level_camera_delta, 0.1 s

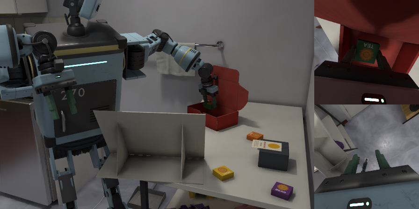R -284 301 828, 25 94 -23, -65 -1 -76, 51. L 292 554 1609, 17 98 13, 56 1 -83, 57. Base. Camera 641, -1 32 95, 100 3 0

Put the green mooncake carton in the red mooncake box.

R499500500500500500500 L505538503501500499496 B500500500
